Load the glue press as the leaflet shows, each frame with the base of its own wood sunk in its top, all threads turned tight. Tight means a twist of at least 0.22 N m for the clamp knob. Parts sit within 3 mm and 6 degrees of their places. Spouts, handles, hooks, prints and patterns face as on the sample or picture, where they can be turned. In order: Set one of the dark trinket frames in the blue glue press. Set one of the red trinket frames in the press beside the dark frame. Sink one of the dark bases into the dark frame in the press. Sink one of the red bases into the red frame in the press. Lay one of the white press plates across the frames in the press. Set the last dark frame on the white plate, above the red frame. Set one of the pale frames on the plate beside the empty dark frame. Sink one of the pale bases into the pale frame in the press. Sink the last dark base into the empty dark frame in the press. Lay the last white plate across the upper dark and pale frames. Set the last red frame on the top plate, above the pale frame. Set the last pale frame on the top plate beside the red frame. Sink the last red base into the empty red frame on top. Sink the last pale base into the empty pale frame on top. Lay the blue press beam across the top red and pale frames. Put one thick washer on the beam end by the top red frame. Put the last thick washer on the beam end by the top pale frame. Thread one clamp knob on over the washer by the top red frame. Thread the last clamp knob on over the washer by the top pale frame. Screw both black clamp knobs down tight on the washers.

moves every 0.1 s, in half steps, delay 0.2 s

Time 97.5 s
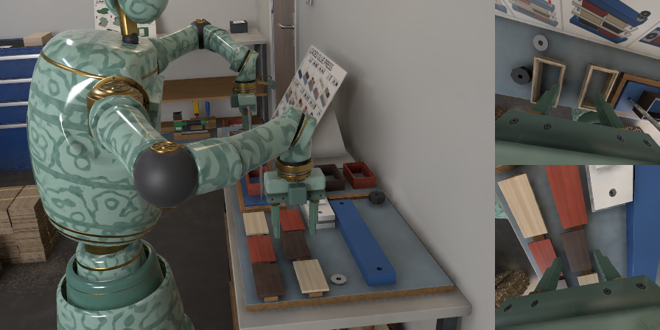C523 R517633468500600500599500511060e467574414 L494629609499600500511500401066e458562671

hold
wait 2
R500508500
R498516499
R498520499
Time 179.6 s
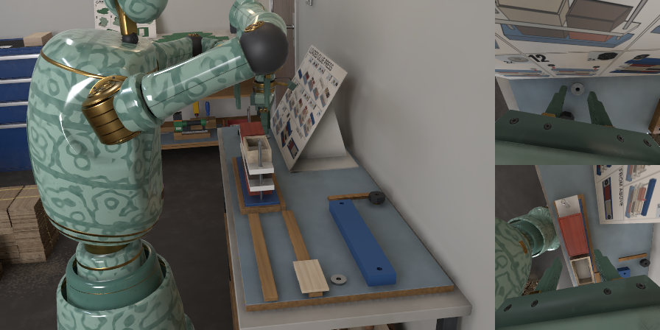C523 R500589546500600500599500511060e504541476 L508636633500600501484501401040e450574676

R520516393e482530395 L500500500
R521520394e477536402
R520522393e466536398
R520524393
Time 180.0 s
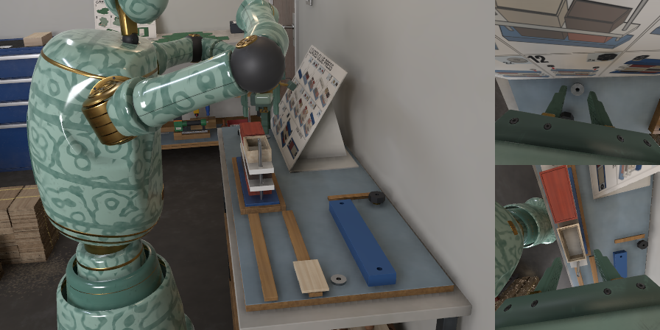C523 R505592523500600500599500511060e500547454 L508636633500600501484501401040e450574676

R521524394
R520524395
R521524394
R521522394
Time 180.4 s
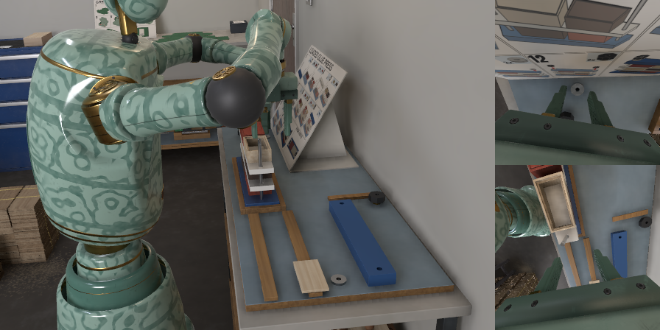C523 R510597500500600500599500511060e490555433 L508636633499600501484501401040e450574676

R520522393
R521524391498502499500
R521524394
R520524393
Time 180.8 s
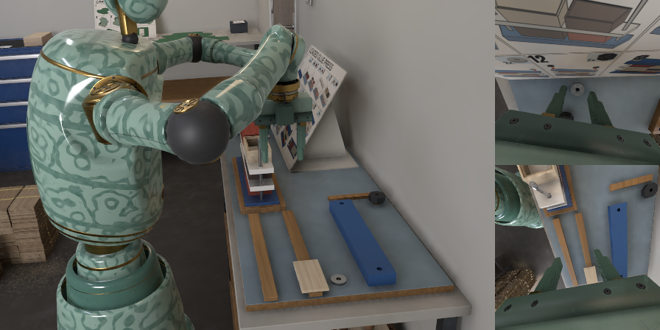C523 R514601480500600500599500511060e476563419 L508636633500600501484501401040e450574676

R520526395
R520532398
R518548407
R515566417
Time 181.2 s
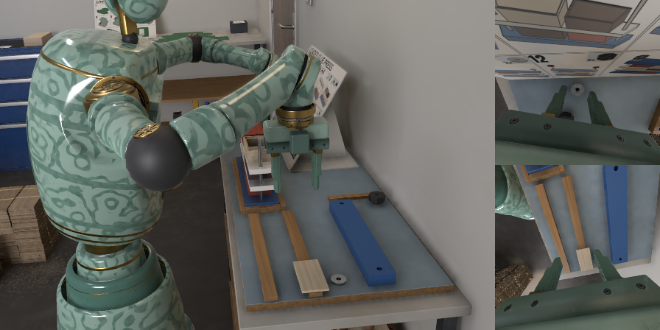C523 R519607457500600500599500511060e463568412 L508636633500600501484501401040e450574676

R511582435
R509590456
R505578478
R500560490
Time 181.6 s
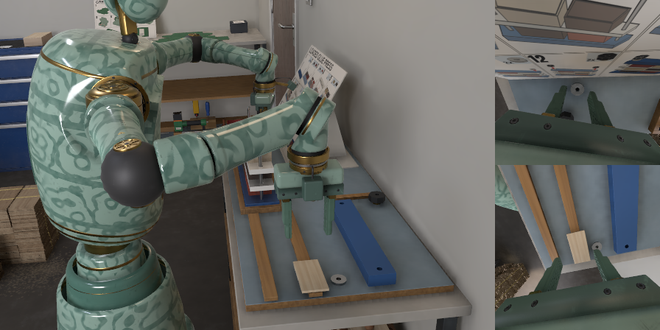C523 R522624443499600500599500511060e457572410 L508636633500600501484501401040e450574676

R500538497
R500520500
R499508502
R499504502
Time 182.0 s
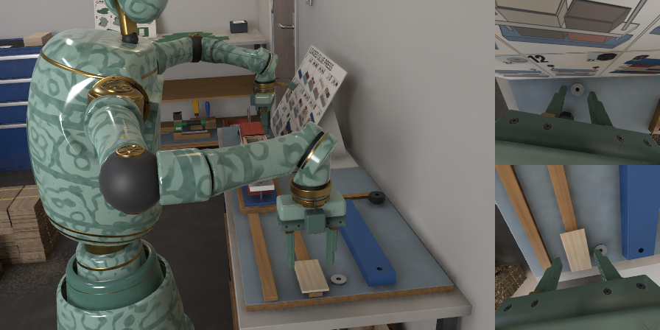C523 R522633442500600500599500511060e457573410 L508636633500600501484501401040e450574676

hold
R498502499
hold
hold
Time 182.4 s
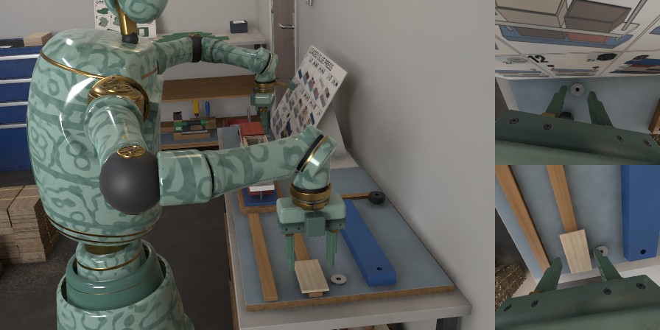C523 R522634442500600500599500511060e457573410 L508636633499600501484501401040e450574675

hold
R499512502
R499526502
R500524500
R498512499
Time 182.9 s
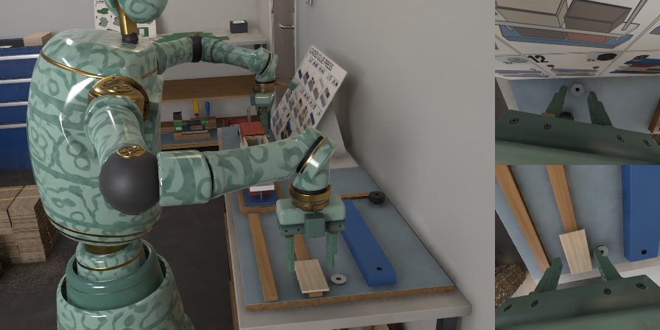C523 R522637442500600500599500511060e457574410 L508636633500600501484501401040e450574676

R498504499
hold
hold
R499498502500500500480
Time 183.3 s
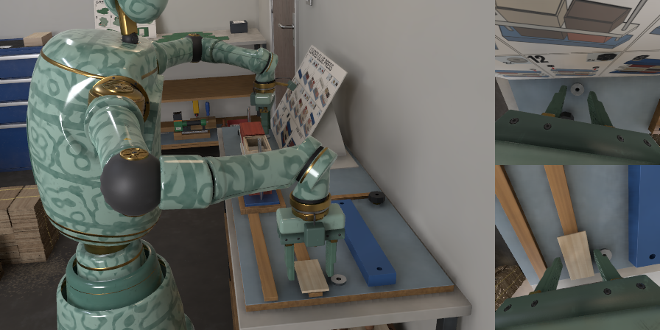C523 R522639442500600500599500511060e457574410 L508636633500600501484501401040e450574676

hold
hold
hold
R500498500
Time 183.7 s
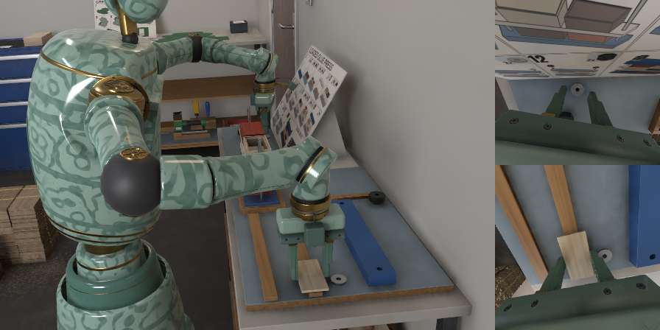C523 R522639442500600500599500511047e457574410 L508636633499600501484501401040e450574676

R500486500
R499468502
R495440509
R493418518
R491408537
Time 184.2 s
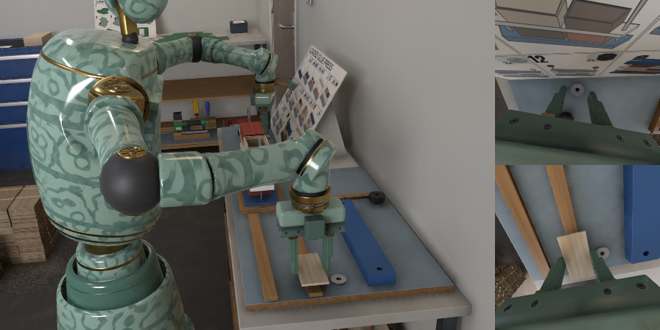C523 R522632443500600500599500511047e456573410 L508636633499600501484501401040e450574676

R486412556
R482424573
R479438586
R476450596e551478523
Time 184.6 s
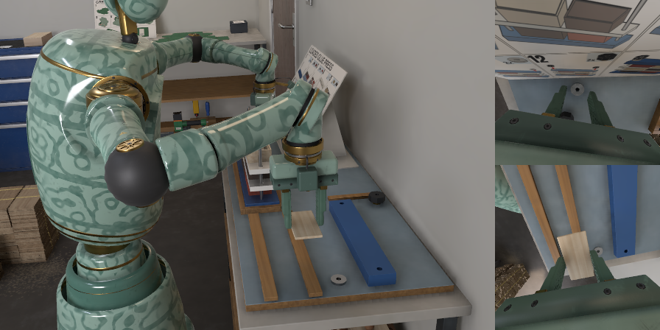C523 R518611456501600499599499511047e461570411 L508636633499600501484501401040e450574675

R475460601502498501500e554470528
R475462601e559472535
R475462601
R474462602
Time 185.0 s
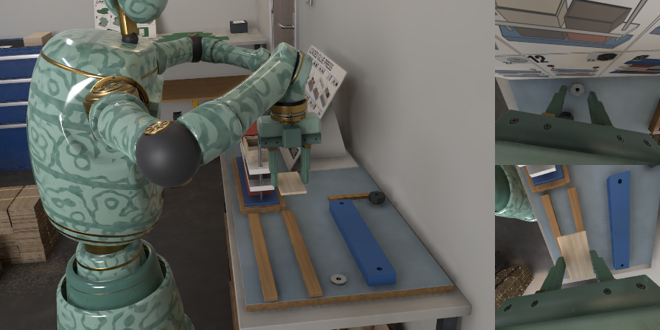C523 R513602477501600499599499511047e472565417 L508636633499600502484501401040e450574675

R476460604
R474460602
R474462602
R474462602
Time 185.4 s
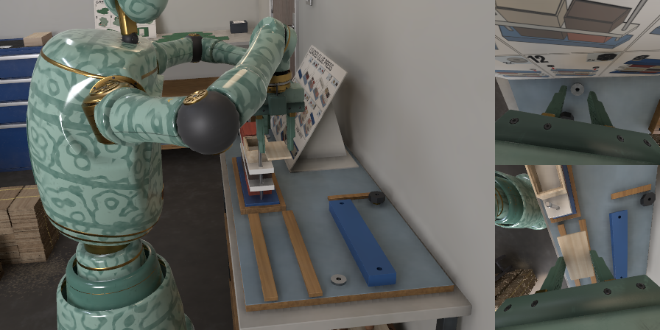C523 R508595497501600499599499511047e486556429 L508636633499600502484501401040e450574675

R474464602
R474476602
R475494601
R480530582
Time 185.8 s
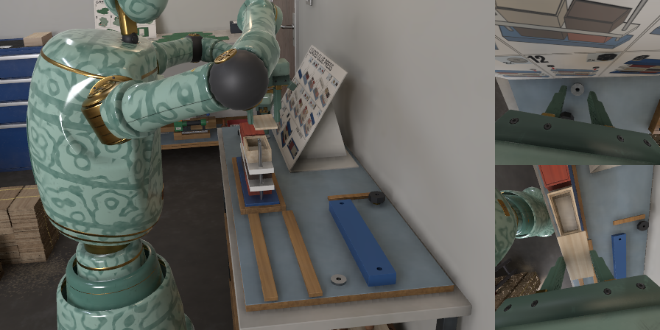C523 R503588519500600499599500511047e497545447 L508636633499600502484501401040e450574675

R486562558
R493566531
R496550512
R497532503
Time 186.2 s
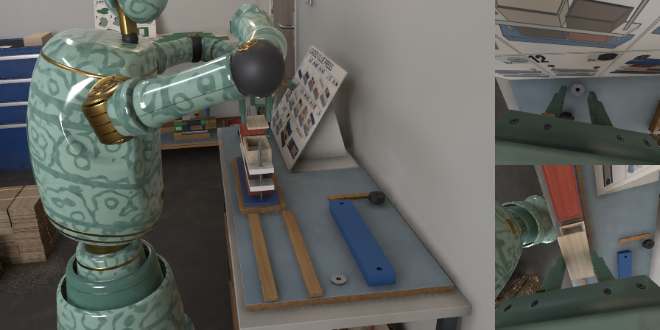C523 R500598532500600499599500511047e503549459 L508636633499600501484501401040e450574675

R499518502e506522505
R500510500
hold
R498502499
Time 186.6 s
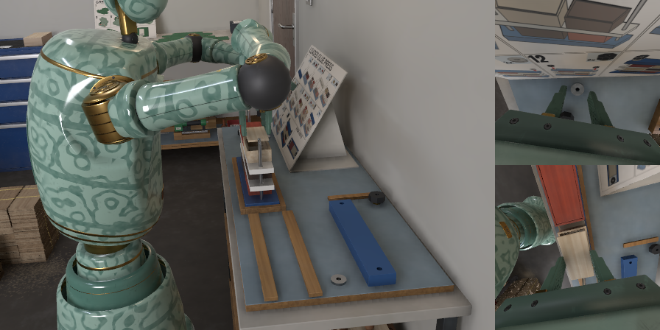C523 R500603532500600500599500512047e505554460 L508636633500600501484501401040e450574675

hold
hold
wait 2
R500512500499498502500
R498522499
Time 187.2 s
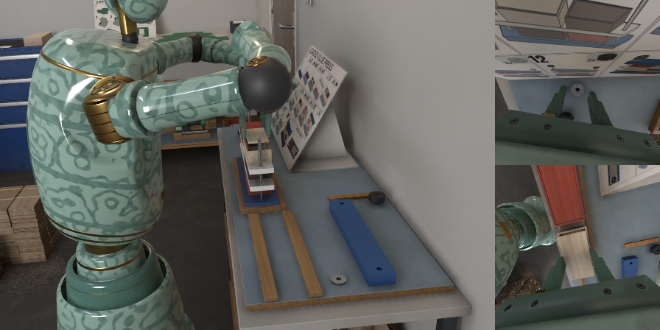C523 R499603532500600500599500511047e505554460 L508636633499600501484501401040e450574675

R498520499
R498510499
R500504500
R500502500
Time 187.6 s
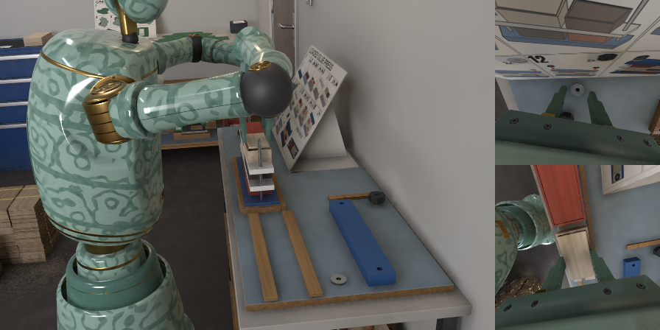C523 R499607532499600499599501512047e505557460 L508636633499600501484501401040e450574675

hold
R498500499500500500510
R498500499500500500504
hold
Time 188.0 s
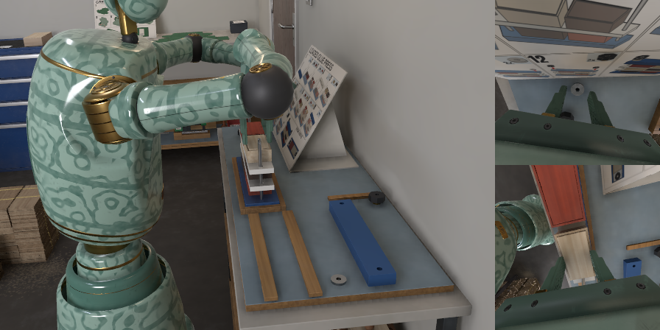C523 R500607532500600499599500512047e505557460 L508636633500600501484501401040e450574675

hold
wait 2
R497486500
R498470499
R505444494
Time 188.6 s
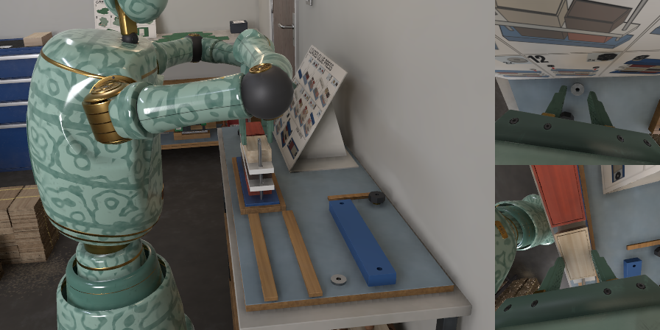C523 R500607532499600499599501512051e505556460 L508636633499600501484501401040e450574675

R513428484501500498513
R530436463
R546458440
R556490427
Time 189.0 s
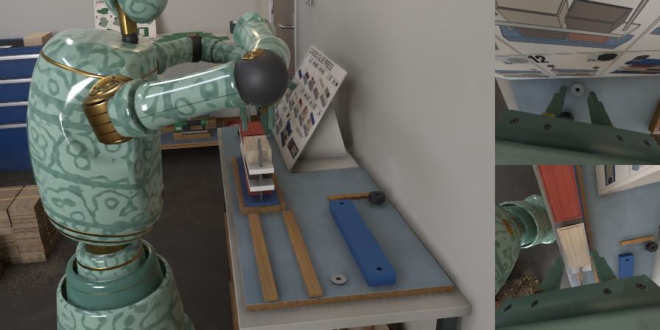C523 R502595529500600500599500512064e501548455 L508636633500600501484501401040e450574675

R560518425
R561534424498502499500
R560538425e482550452
R559538427e483548461
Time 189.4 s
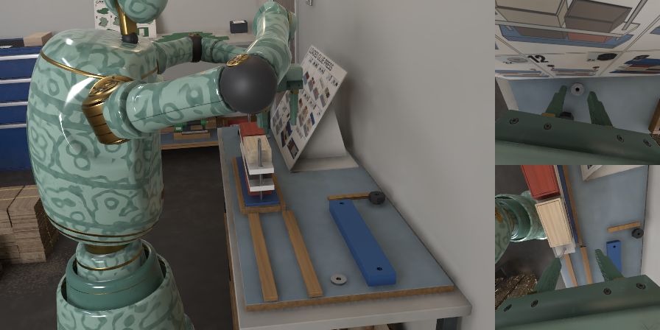C523 R517595512500600500599500512064e496554443 L508636633499600501484501401040e450574676

R560540425e482546465
R559540427
R557538426
R559538427
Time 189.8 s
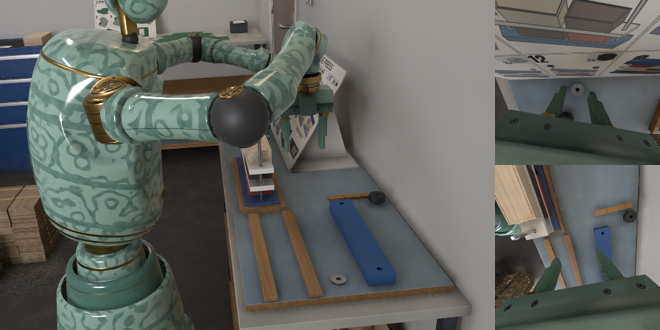C523 R530604496500600500599500512064e493564435 L508636633500600501484501401040e450574676

R560540425
R556548430498502499500
R551556436
R538568453
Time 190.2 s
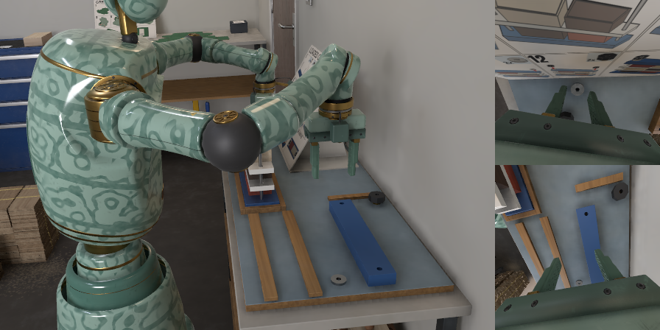C523 R543614479499600500599501511064e490572431 L508636633500600501484501401040e450574675

R524574470
R513560487
R504542498
R500520503
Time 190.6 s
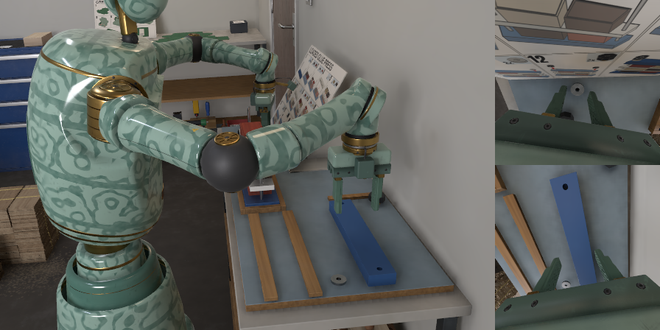C523 R549627472499600500599501511064e489580431 L508636633500600501484501401040e450574675

R499506502
hold
hold
R500512503
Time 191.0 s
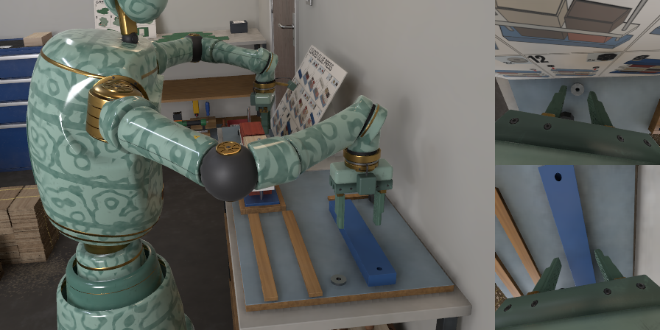C523 R549631472500600500599500511064e489581431 L508636633500600501484501401040e450574675

R500528503
R500538500
R500540500
R500528500
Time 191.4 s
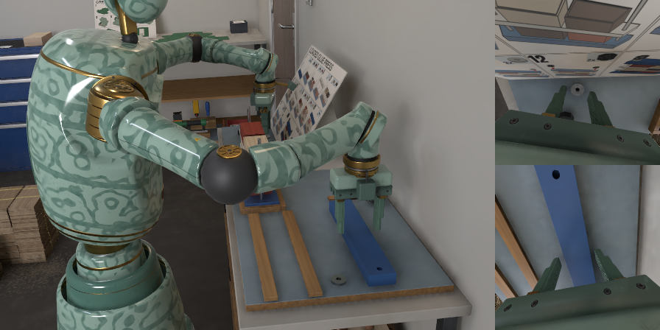C523 R550636472500600500599500511064e489584432 L508636633499600501484501401040e450574675

R498512499
hold
hold
R500500500500500500474
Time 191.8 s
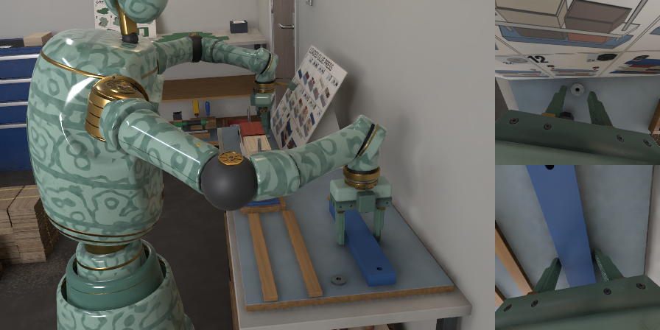C523 R550641472500600500599500511064e489586432 L508636633499600501484501401040e450574675

hold
hold
hold
R497496500
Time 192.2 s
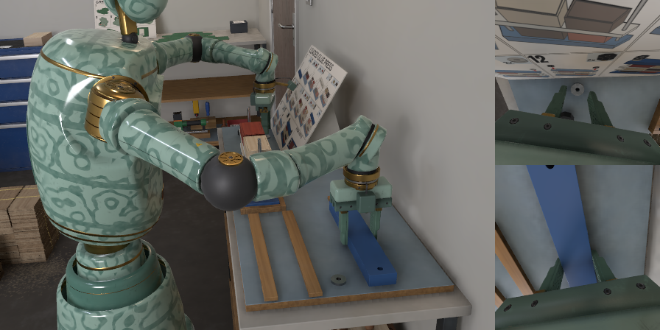C523 R550641472500600500599500511050e489586432 L508636633499600501484501401040e450574675

R497484500
R496468505
R487446520
R476428537
R459430557
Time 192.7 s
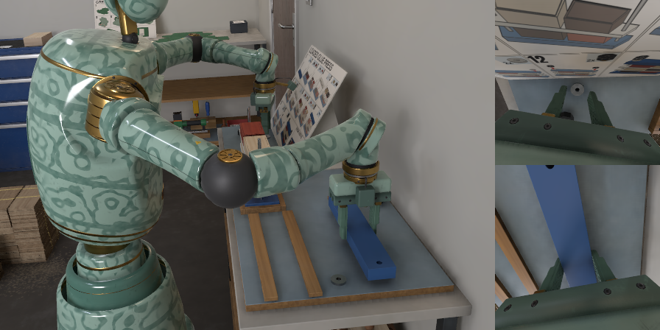C523 R548632475500600500599500511050e489583432 L508636633499600501484501401040e450574675

R449442572
R446446580502500501500
R445446581
R444446583
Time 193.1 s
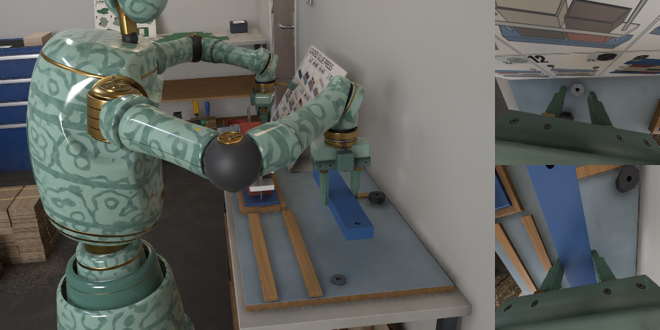C523 R539621488501600500599499510050e491576433 L508636633499600501484501401040e450574675

R443446580
R445446581
R444446583
R443448580
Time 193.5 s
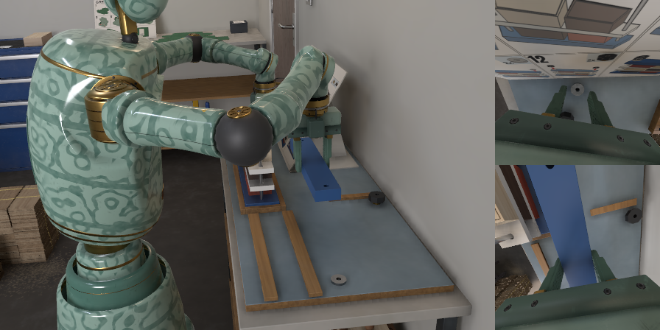C523 R526610506501600500599500510050e497567440 L508636633499600501484501401040e450574675

R442446582
R442446582
R444446583
R445446581
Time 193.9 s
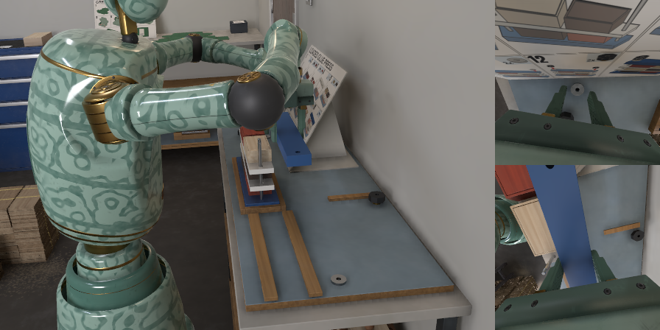C523 R514599523501600499599500510050e502555452 L508636633499600501484501401040e450574675

R444450579e509452574
R446466577
R449486570
R468510543
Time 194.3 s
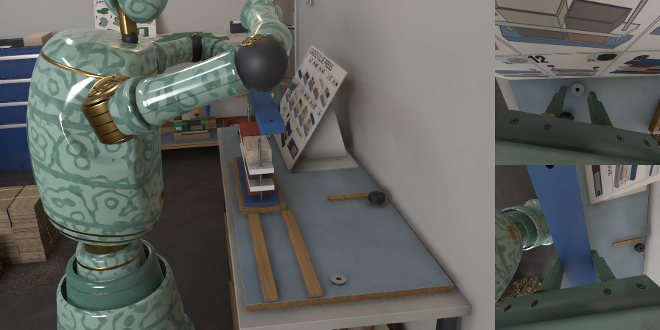C523 R502589540500600499599500510050e504544468 L508636633499600501484501401040e450574675

R488528518
R497526503
R500516500
R498508499
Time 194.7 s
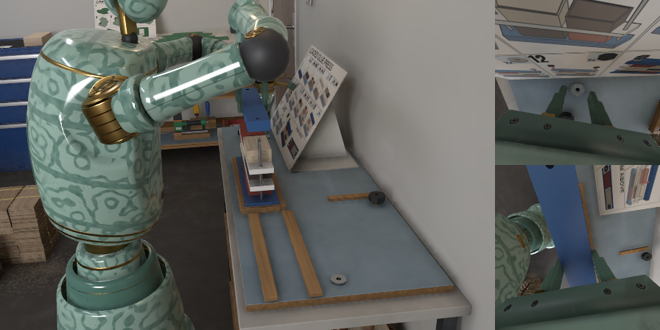C523 R498594546500600500599500510050e505545474 L508636633499600501484501401040e450574675

R498502499
R498500499
hold
hold
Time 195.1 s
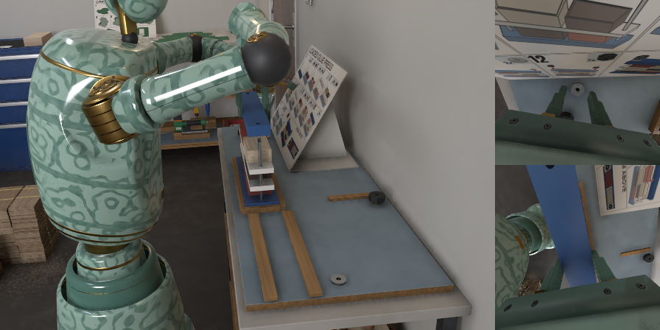C523 R498595546500600500599500511050e506546474 L508636633499600501484501401040e450574675

R500498500
hold
hold
hold
R498506499
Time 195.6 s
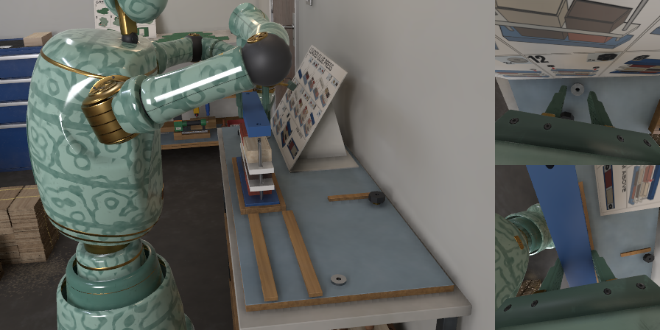C523 R498595546500600500599500511050e506546474 L508636633499600501484501401040e450574675

R498512499
R498512499
R500510500
R498510499
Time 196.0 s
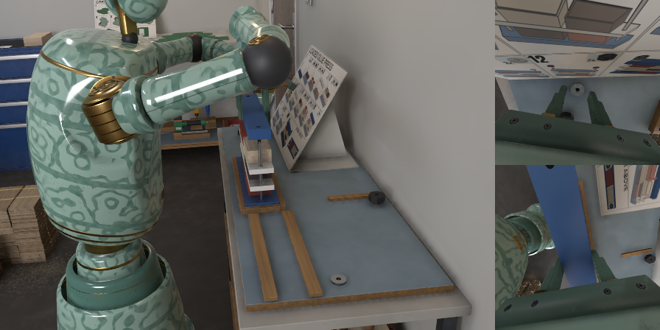C523 R498598546500600500599500511050e506548474 L508636633499600501484501401040e450574675

R497512500
R498510499
R498508499
R498506499
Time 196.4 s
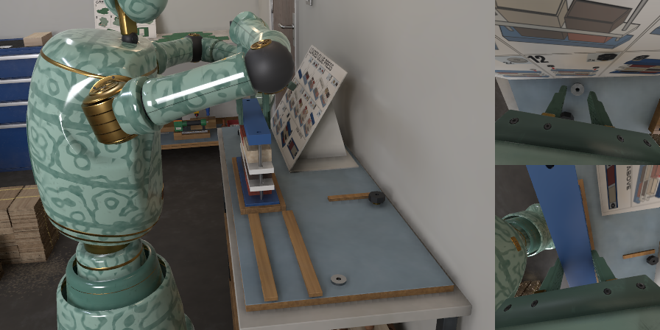C523 R498600546500600500599500511050e507550474 L508636633499600501484501401040e450574675

R500504500
R500502500
hold
hold
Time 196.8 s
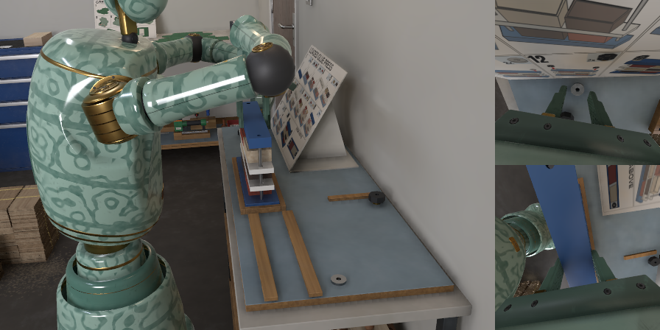C523 R498602546500600500599500511050e507551474 L508636633499600501484501401040e450574675

hold
R497510500499500502500
R497520500
R497520500e506522502
R497514500
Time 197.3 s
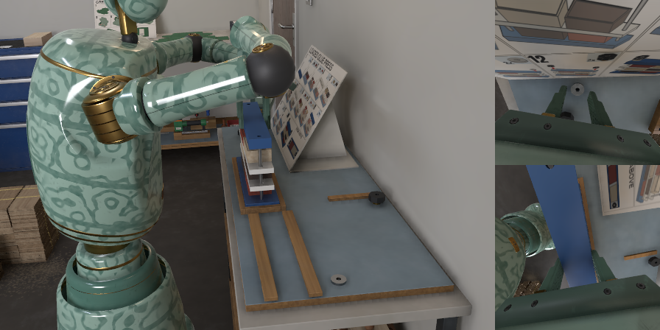C523 R498604546499600499599501511050e508553474 L508636633500600501484501401040e450574675

R500508500
R498502499
R498500499
hold
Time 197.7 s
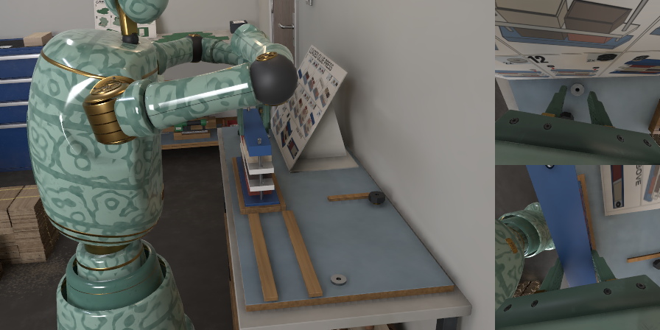C523 R498607546499600499599501511050e508555474 L508636633500600501484501401040e450574676

hold
R498500499500500500511 L497508500
L497516500
L497520500
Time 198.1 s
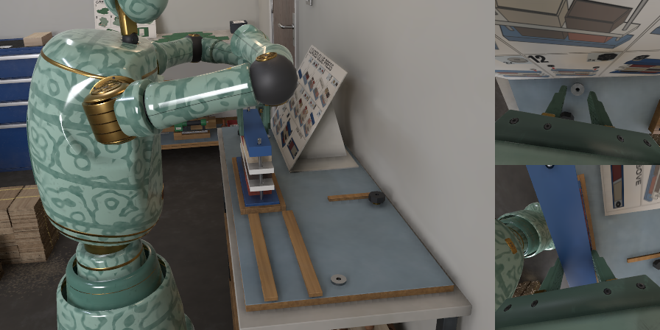C523 R498607546500600499599500511050e508555474 L508636633500600501484501401040e450575676

L498520499
L498514499
R499496502 L498508499
R499486502
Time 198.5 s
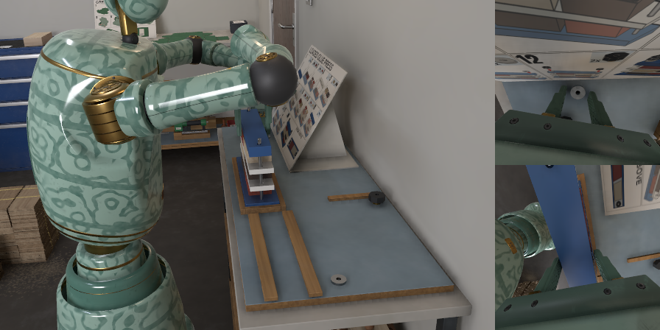C523 R498607546500600499599500511061e508556474 L508641633499600501484501401040e450576675

R498470499 L497500500499500502483
R500442497
R502418491 L500498500
R507414472
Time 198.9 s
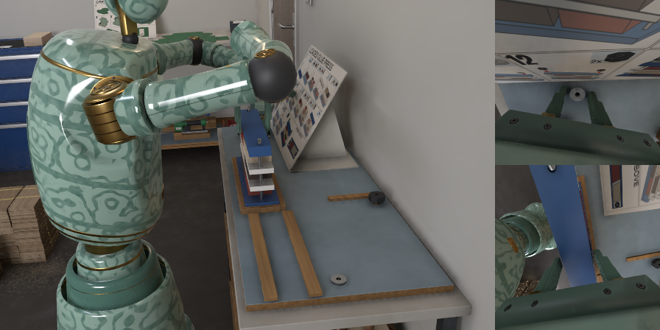C523 R498603546499600499599501511061e507550474 L508642633499600501484501401027e450576675

R515426446501500498480
R524462422
R530500409e484522415 L498496499
R531526404e482542414 L498486499
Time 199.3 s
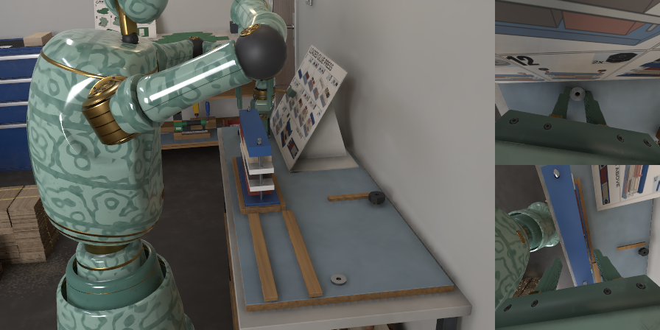C523 R501586538501600500599499511046e502541463 L508642633499600501484501401027e451576675

R531538404e478550416 L500470497
R531542404 L495446483
R531542404 L491428467
R531542404 L485424445
